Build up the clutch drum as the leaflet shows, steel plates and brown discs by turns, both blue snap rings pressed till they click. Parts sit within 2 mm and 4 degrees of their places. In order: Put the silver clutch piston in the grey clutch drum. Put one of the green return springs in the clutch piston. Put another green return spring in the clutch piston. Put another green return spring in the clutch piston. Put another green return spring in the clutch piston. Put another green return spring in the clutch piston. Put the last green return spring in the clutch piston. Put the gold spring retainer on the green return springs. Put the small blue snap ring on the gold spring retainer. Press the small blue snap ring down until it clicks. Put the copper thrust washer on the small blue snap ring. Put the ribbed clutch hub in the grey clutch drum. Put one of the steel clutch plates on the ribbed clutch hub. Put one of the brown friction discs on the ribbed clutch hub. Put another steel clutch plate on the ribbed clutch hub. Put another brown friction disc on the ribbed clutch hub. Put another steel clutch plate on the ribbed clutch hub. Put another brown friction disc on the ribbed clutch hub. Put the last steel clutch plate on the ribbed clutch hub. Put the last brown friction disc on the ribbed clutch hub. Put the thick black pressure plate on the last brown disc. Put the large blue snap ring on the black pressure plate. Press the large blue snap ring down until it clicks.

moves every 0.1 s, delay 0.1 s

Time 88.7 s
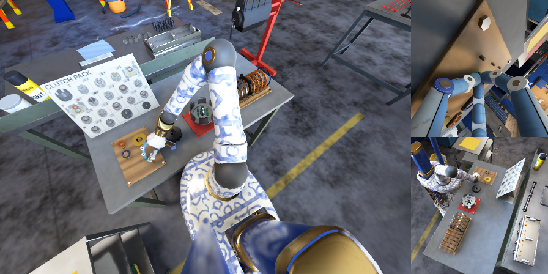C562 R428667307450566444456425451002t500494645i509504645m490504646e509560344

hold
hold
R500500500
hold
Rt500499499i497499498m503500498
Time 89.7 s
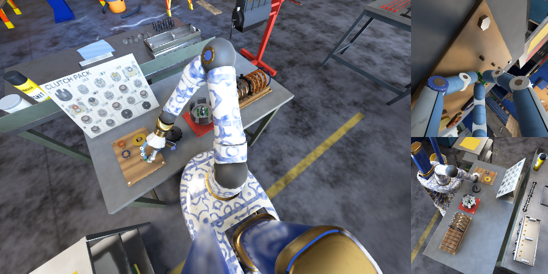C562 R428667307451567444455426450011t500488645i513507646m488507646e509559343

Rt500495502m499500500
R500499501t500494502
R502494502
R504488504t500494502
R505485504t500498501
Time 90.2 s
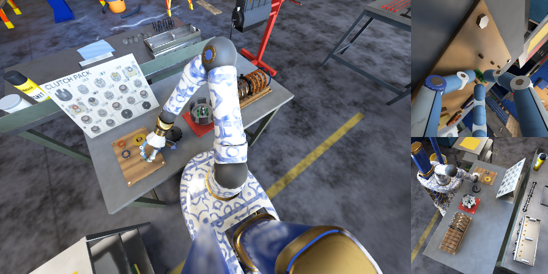C563 R428665308451567444455426450016t500483647i513507646m487508646e509558342

R505484504t500502500
R502486502503501496500
R499488499507502491500
R497491494510503488500
R496494493511504487500
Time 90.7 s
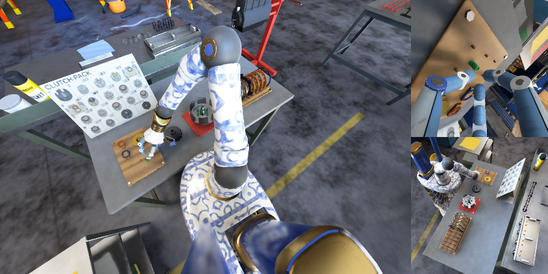C562 R429658309456575450448433446015t500484647i513507646m487508646e509548333

R496495493511505487500
R495495493511504487500
R495495493511504487500
R495495494511504487500
R496496494511505487500
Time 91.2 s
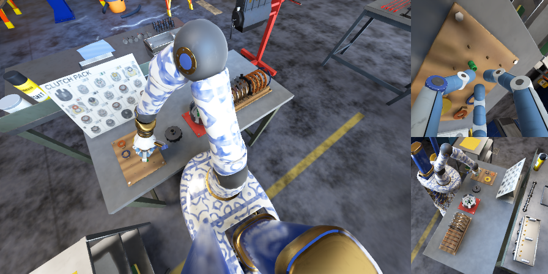C562 R427655306472591470431459440015t500484647i513507646m486508646e498537311

R496497495511505487500
R497501496512505487500
R497505498512505488500
R498507498512505488500
R499507499511505490500
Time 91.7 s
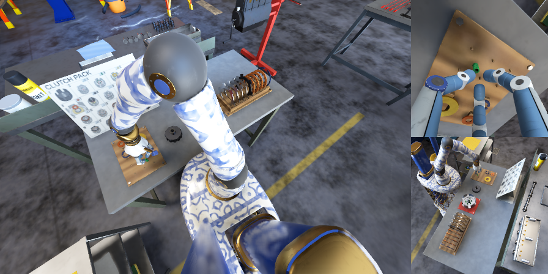C562 R426656305492599491420489441015t500484647i513507646m486508646e488535298

R500505499507503494500
hold
hold
hold
R497508501t500497499i502502500m498501500
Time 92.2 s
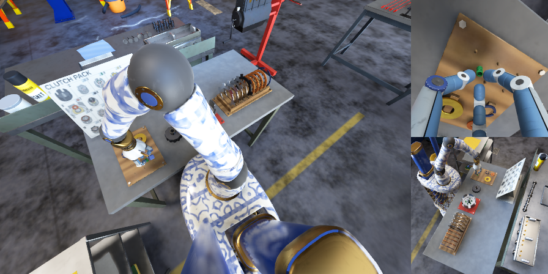C562 R426658305500600500418500443015t500484647i513507646m486508646e483537294

R495515502
R496518502t500498500
R499515501
R501509500500499500500i501500500
hold
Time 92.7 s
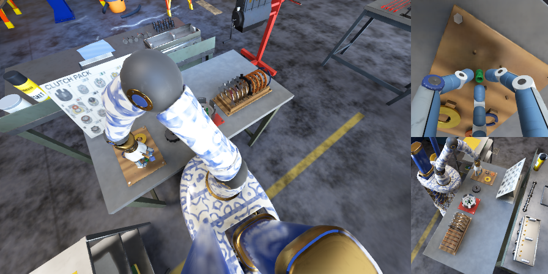C562 R425665305500600500418500443020t500482647i515509646m485509646e478540296

hold
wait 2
Rt500503500i498499500m502499500
Rt500505500i496498500m504498500
Rt500505500
Rt500505500i496498500m504498500
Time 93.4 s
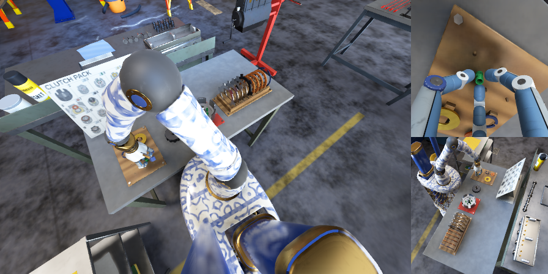C562 R425665305500600500418500442016t500484647i514508647m486508646e478540296

Rt500505500i496497500m504498500
Rt500505500i496497500m504498500
Rt500502499i498499499m502499499
Rt500504497i494497496m506496496
Rt500508495i490494493m510494493
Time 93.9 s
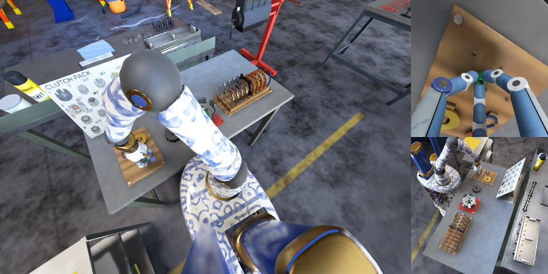C562 R425665305500600500418500442008t500489648i511507648m489506647e478540296

Rt500509495i489493493m511494493
R500499500i490494494m510495494
R500496500
R500491500
R500484500
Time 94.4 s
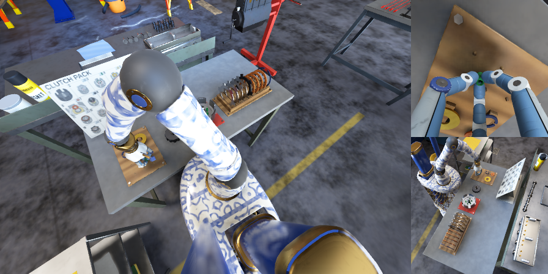C562 R425665305500600500418500442006t500490646i510506646m490506646e478540296

R501478500
R501471501
R503467502
R510465508
R519466516499500500500
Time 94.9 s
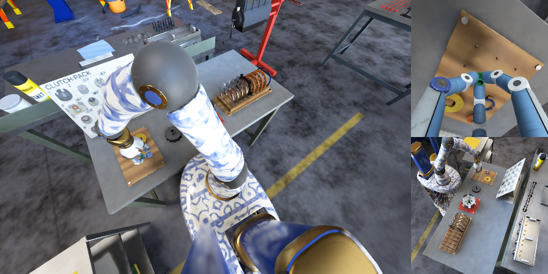C562 R425652306500600500418500442006t500490646i510506646m490506646e486535293

R531474527498500499500
R541483535497500499500
R546489539497500499500
R547491540498500499500
R547492541498500499500
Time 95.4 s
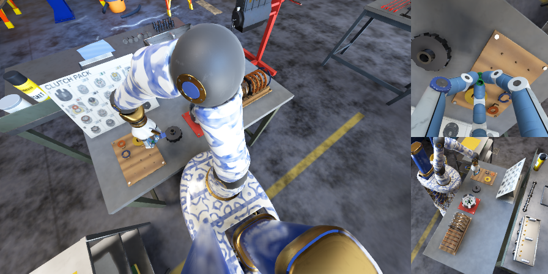C563 R442639320500600496418497443006t500490646i510506646m490506646e502529291

R548492541497500499500
R547492541
R547492541498500499500
R548492541498500499500
R548492541498500499500
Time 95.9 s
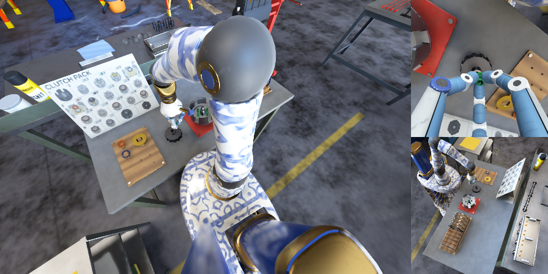C562 R467635342500600491418495443006t500490646i510506646m490506646e509528292

R547492541498500499500
R545494540498500499500
R538505534498500499500
R529517526e494508525
R517526516
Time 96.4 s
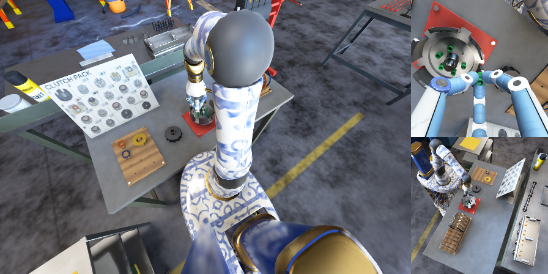C562 R491633362500599486418492443006t500490646i510506646m490506646e511530301

R507527507
R502518502
R500506500500500500500
hold
Ri491493495
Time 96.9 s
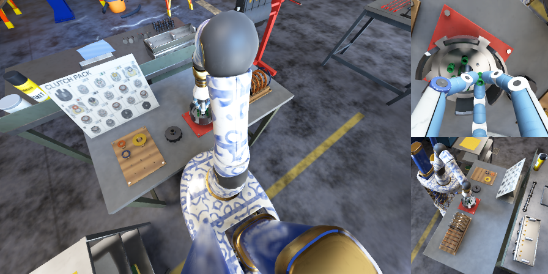C562 R496643366501599486418493443006t500490646i510506646m490506646e509533309

R500502500
R501513500
R502523499
R501523500
R501518499
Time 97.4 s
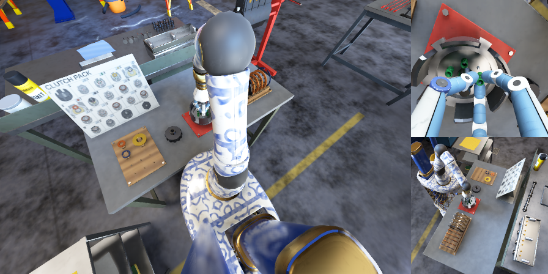C562 R497648366501599486418493443006t500490646i510506646m490506646e508535311

R500509500
R500503500
hold
hold
Rt500506497i492495496m507496497
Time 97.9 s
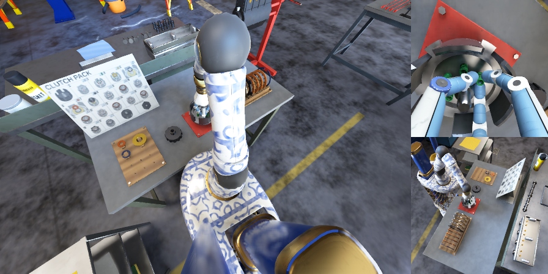C562 R497652366501599486418493443006t500490646i511506646m491506645e507536314

Rt500502499i497498499m502499499
Rt500499500i501500500m499500500
Rt500499500i501501500m499501500
Rt500498500i502501500m498501500
hold
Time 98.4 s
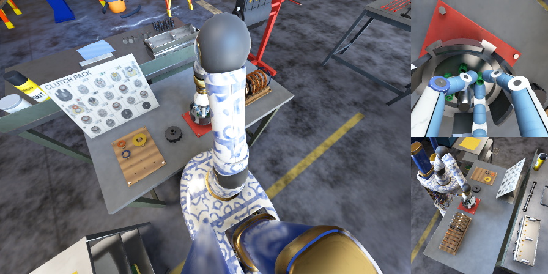C562 R497652366501599486418493443009t500488647i512506647m490506646e507536314

Ri502501500m498501500
Rt500499500i502502500m497502501
R500499500m497502501
R500490500501503500500i503502500
R500482499501506499500m497502501
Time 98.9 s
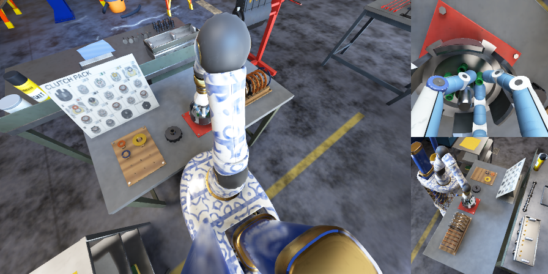C563 R497652366501599486418493443011t500486647i512507646m489507645e507536314

R500483499502513499500i501501500m499500500
R500489500502519499500t500499500m500499500
R500492500502523498500m500499500
R501493500502524498500t500499500
R501494500503524499500t500499500m500500501
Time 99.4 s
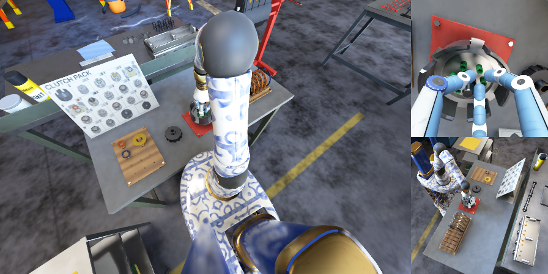C562 R497645365500599490404497471014t500485647i514508646m487507646e509533308

R500493499503523499500
R500493499503524498500
R500493500503524498500
R500493500503524498500
R500493500502523499500
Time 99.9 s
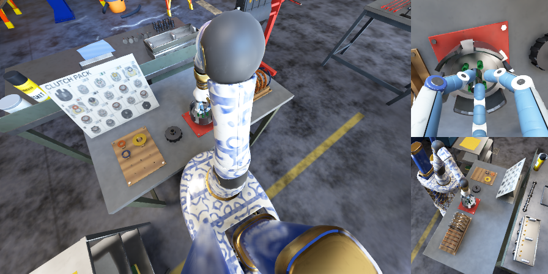C562 R497641366499600496401500514015t500485647i514508646m487508647e509531303

R500494499502521499500
R500495499502518499500
R500497500501510499500
hold
R500500500500500500500
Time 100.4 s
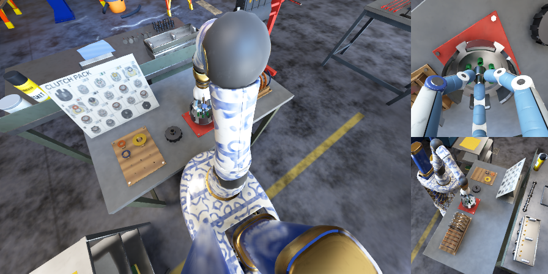C562 R497639366500600500409500543015t500485647i514508646m487508647e510530299

hold
R499498500t500497500i502501501m497502500
R495488499t500491500i507504501m492505500
R488479495t500486500i512507500m488507500
R472487489t500484500i515508500m485509500
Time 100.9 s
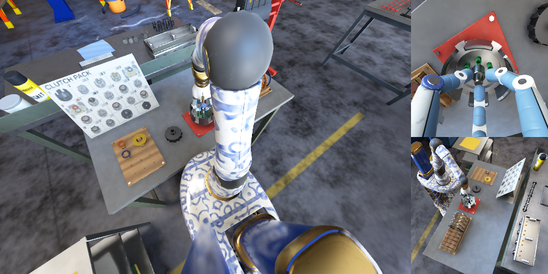C563 R496636365500600500409500542025t500479647i518510647m483510647e510530298

R456502483t500483500i516509500m484509500
R447512481t500483500i516509500m483509500
R446514480t500483500i516509500m484509500
R446513480
R446513480
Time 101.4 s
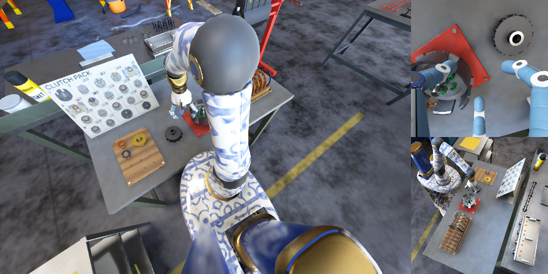C562 R471638356501600500409501542078t500452647i541523647m459523647e506530296

R445514480
R445514480e471509504
R445513480
R445513479
R446514480
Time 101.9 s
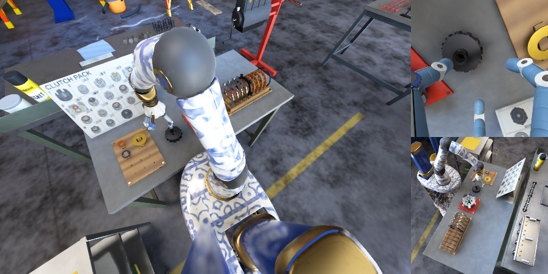C562 R442645345501600500409501542086t500449647i545525647m456525647e492534299

R446514480
R447513481
R452513482
R464516487499500501500
R478518492
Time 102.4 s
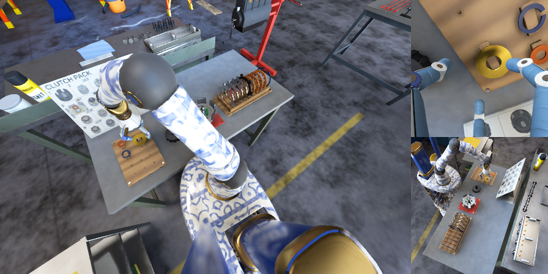C562 R415653335501600500409501542086t500449647i545525647m456525647e475543300

R490512497
hold
hold
hold
hold
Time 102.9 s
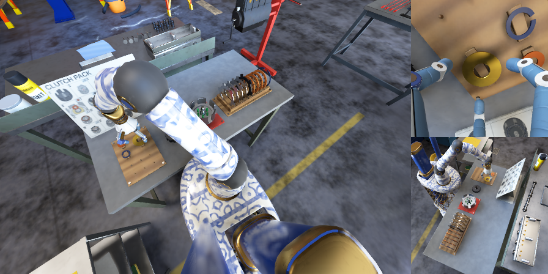C562 R411657334500600500409500542086t500449647i545525647m456525647e470547301

hold
R498510503
R496521505
R496525505
R498521502
R500512500
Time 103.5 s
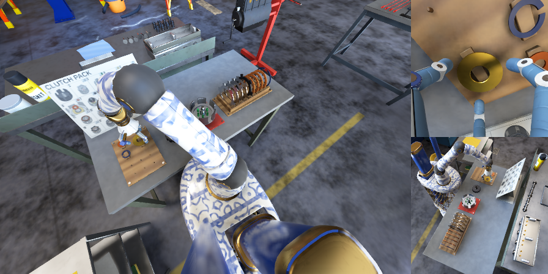C563 R410664335500600500409500542086t500449647i545525647m456525647e466551304

hold
hold
Rt500503500i498499500m502499500
Rt500505500i496498500m504498500
Rt500505500i496498500
Rt500505500i496498500m504498500
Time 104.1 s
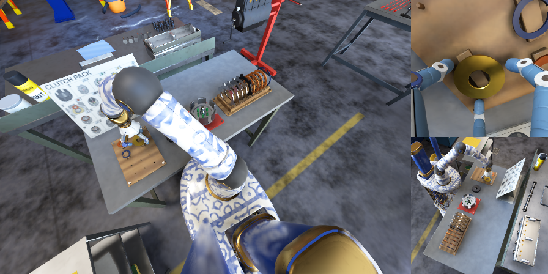C562 R409667335500600500409500542081t500452647i543524647m457525647e465552304

Rt500505500i496498500m504497500
Rt500505500i496498500m504497500
Rt500500499i499500500m504497500
Rt500499500m505498500
Ri501499500m505498500
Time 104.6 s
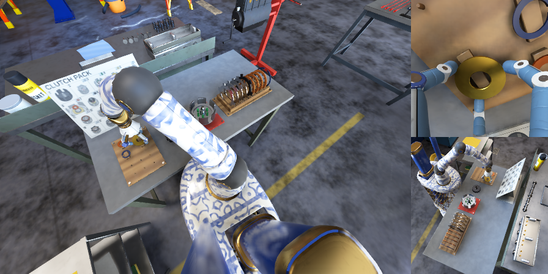C562 R409667335500600500409500542073t500456647i539524647m462522647e465552304

Rm505498500
Rt500505499i494496499m506497499
Rt500511498i486492497m512493497
Rt500515497i481489496m517490495
hold
R500498500
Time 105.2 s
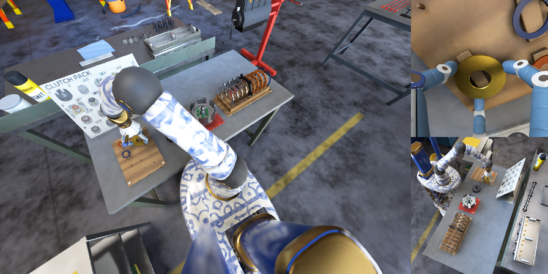C562 R409667335500600500409500542069t500457646i539522646m466519646e465552304

R500487500m515492495
R500475500
R501467500
R503465501
R510465505501499500500
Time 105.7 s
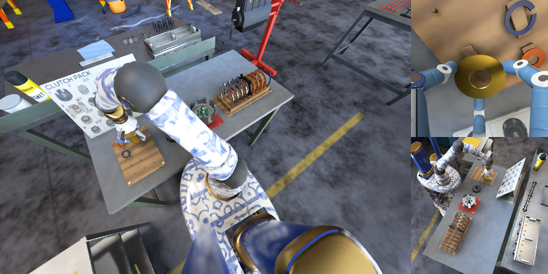C562 R410657335500600500409500542068t500457646i539522647m466519646e468549303

R519466509501497500500
R533473514500494500500
R545482519500492499500
R552488523500491499500
R554492524500491500500i482489496m515493496
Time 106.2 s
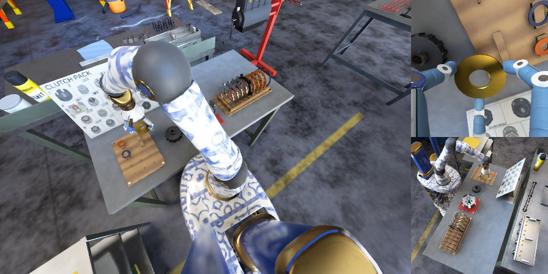C563 R425643342500600501406499534068t500457646i539522647m466519646e482539301

R555493524500490500500
R556493524500490499500
R555493524500491499500
R555494524500491499500
R555494524500490499500
